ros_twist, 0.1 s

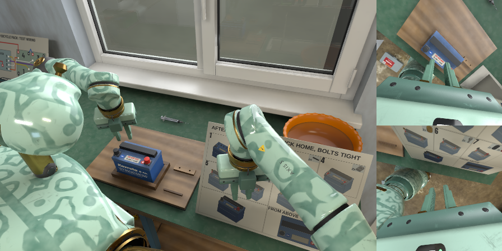R 402 -262 228, 0 0 -100, 63 -77 1, 21. L 396 149 213, 13 12 -98, 70 -72 1, 24. Base. Camera 56 -416 772, 57 49 -66, 60 -80 -8

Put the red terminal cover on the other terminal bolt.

right_twist: {linear: {x: 0.000, y: 0.000, z: 0.000}, angular: {x: 0.00, y: 0.00, z: 0.00}}
right_gripper: {position: 0.021}
left_twist: {linear: {x: -0.019, y: 0.221, z: 0.108}, angular: {x: -0.24, y: 0.27, z: -0.01}}
left_gripper: {position: 0.024}
cmd_vel: {linear: {x: 0.000, y: 0.000}, angular: {z: 0.00}}
